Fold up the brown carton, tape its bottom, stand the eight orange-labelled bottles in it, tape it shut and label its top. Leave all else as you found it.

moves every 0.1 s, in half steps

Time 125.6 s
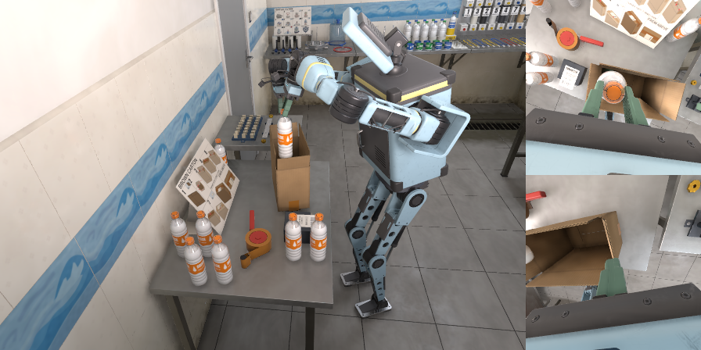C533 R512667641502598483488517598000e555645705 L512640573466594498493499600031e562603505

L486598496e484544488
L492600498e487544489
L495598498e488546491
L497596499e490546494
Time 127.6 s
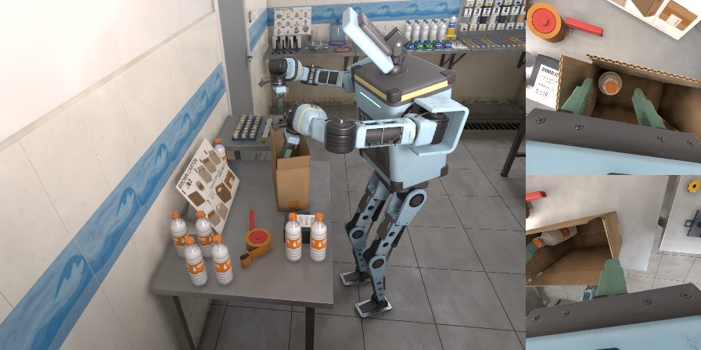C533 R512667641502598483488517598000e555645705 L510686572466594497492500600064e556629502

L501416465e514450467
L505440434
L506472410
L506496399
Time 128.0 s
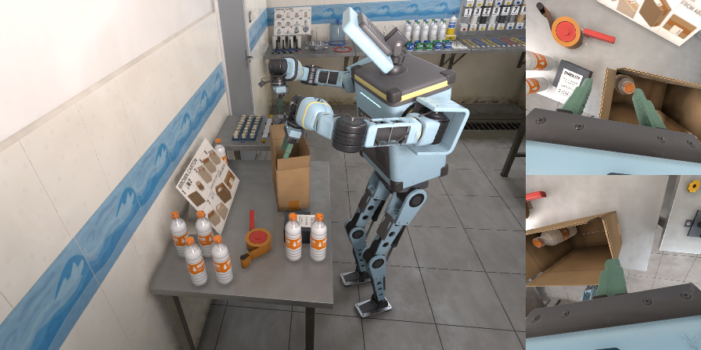C533 R512667641502598483488517598000e555645705 L511676557466594497492500600064e561622490

L506508394
L507512396e545506416
L508514398e549504423
L507512396
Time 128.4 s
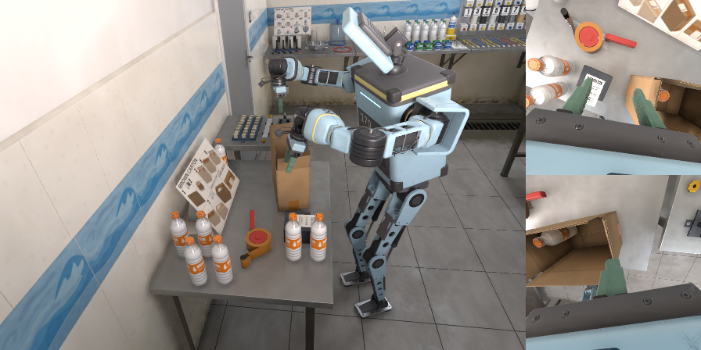C533 R512667641502598483488517598000e555645705 L513678535465594497492500600064e571624472

L507512396
L507514396
L507512396
L507512396
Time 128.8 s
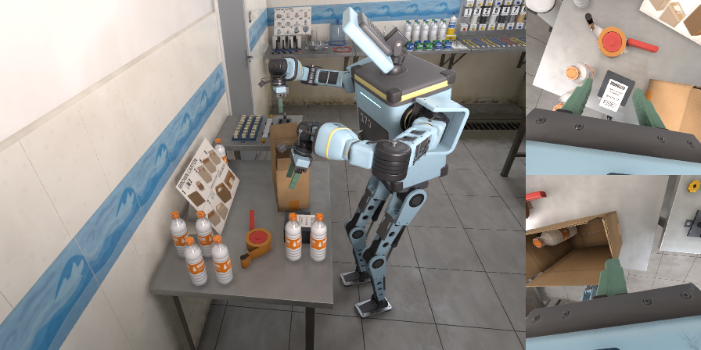C533 R512667641502598483488517598000e555645705 L514681512465594497492500600064e584627457

L507516396e561508453
L508524402
L505548426
L504568452499500498500
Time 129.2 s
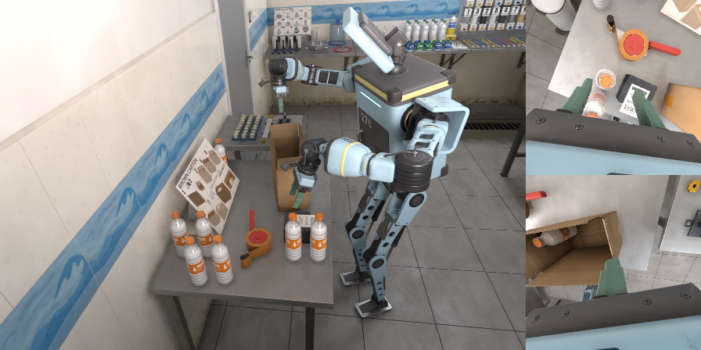C533 R512667641502598483488517598000e555645705 L516689493466594497492500600064e596630448

L501550477
hold
hold
L500498500
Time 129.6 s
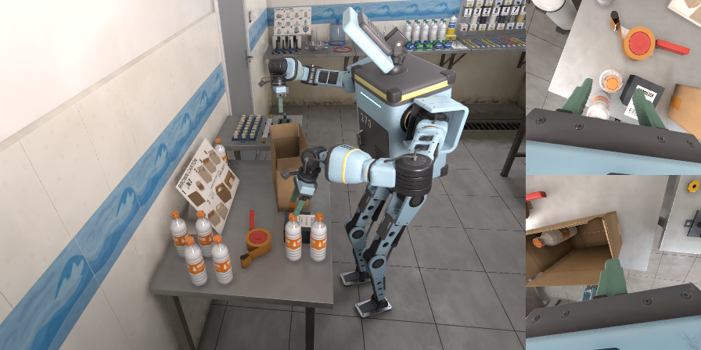C533 R512667641502598483488517598000e555645705 L516693492466594497493500600064e597633448

L499504498
L494524501
L489546501
L492556502
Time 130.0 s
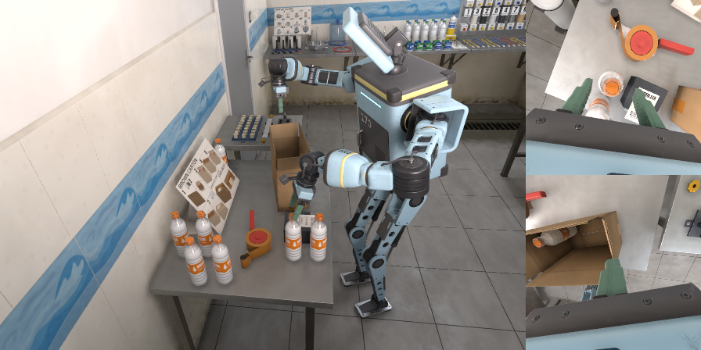C533 R512667641502598483488517598000e555645705 L514700492466594497492501600064e595636448

L496552500
L500532500
L500510500
hold
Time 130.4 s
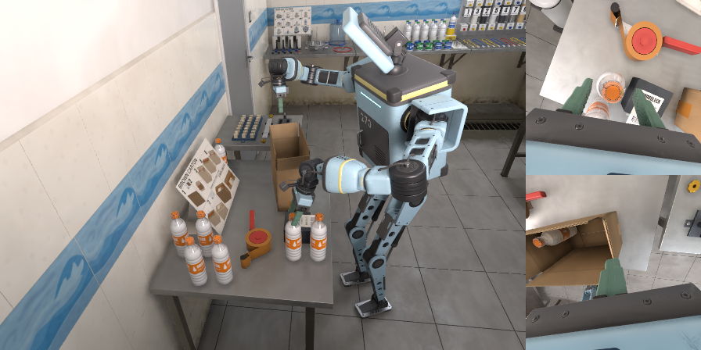C533 R512667641502598483488517598000e555645705 L514705492466594497492500600064e595639449

L500500500500500500460
L500500500500500500460
L500500500500500500466
hold
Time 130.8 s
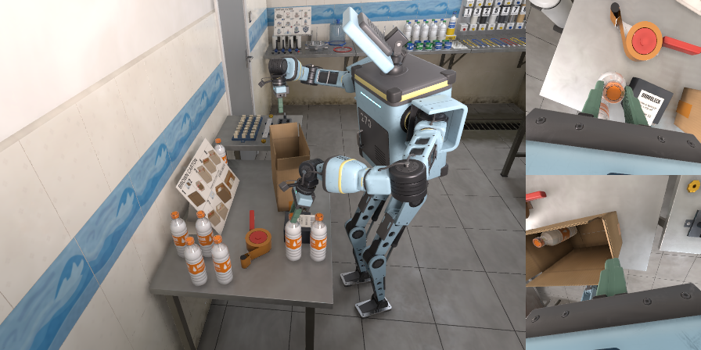C533 R512667641502598483488517598000e555645705 L514705492466594497492500600031e595639449

hold
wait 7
L500454500e503474496
L499408503e505456497
L496380514e501450502
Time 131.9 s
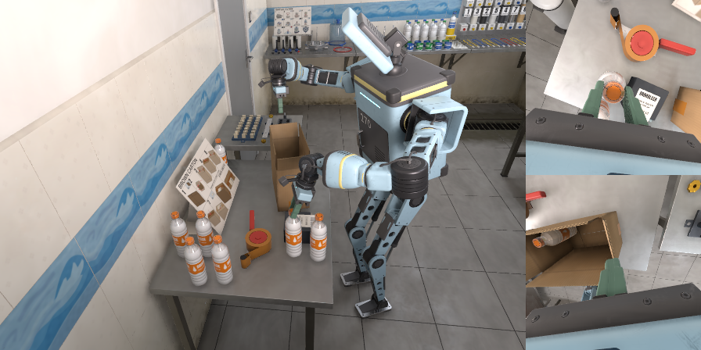C533 R512667641502599483488517598000e555645705 L514697492466594497492501600031e595634448

L498382526e493452508
L500390534e486456512
L499388535e485452515
L500392537e481452520
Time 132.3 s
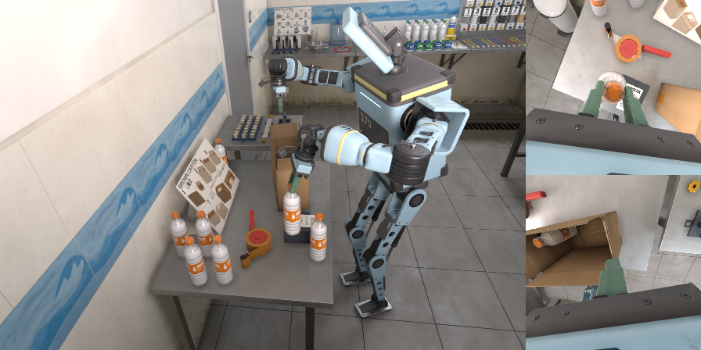C533 R512667641502599483488517598000e555645705 L514672498466594497493500600031e593624451

L500394537e481452524
L499392539e480450527
L496390539e481446531
L499398539e480450534
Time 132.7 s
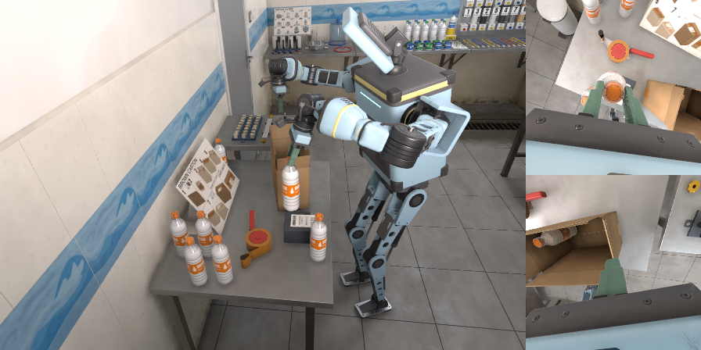C533 R512667641502599483488517598000e555645705 L514650506466594497493500600031e588614456

L498394542e480446538
L499402553e477448545
L500416566500498500500e473450554
L499428585e468454563
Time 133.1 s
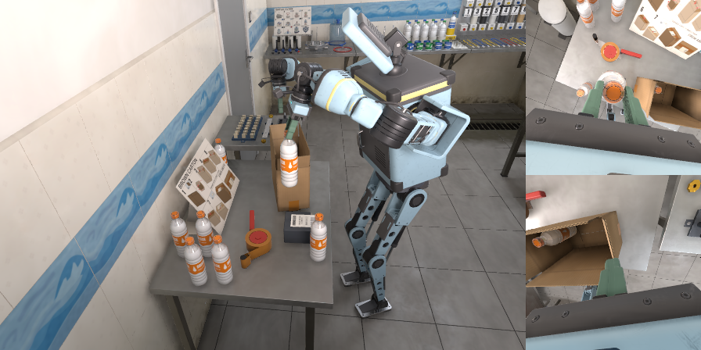C533 R512667641502599483488517598000e555645705 L514629518466594497492500600031e583602466

L498450597e465460569
L498474604e462470573
L499484610e466474576
L500492612e468478579
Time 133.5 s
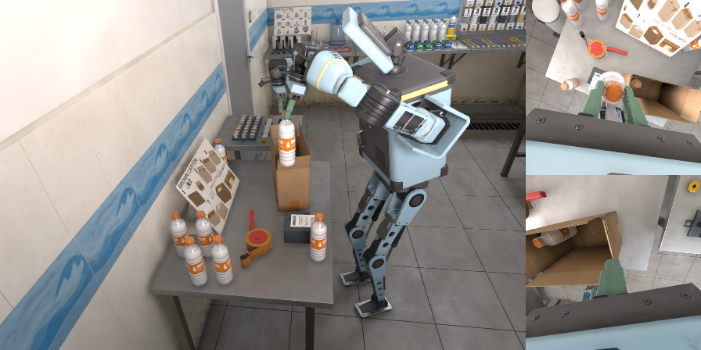C533 R512667641502599483488517598000e555645705 L513622540466594497492500600031e575595482

L500498612e471484580
L499498610e474486585
L499496610e478486592
L500496612e482490596
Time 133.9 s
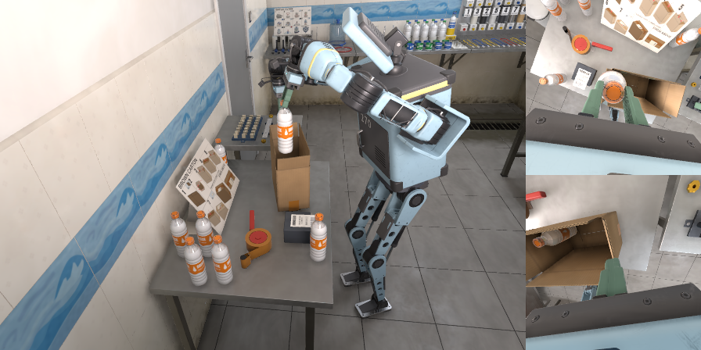C533 R512667641502599483488517598000e555645705 L513622564466594497492500600031e569592501

L500498612e487494601
L501498609e495496599
L500502600e498500597
L500502562
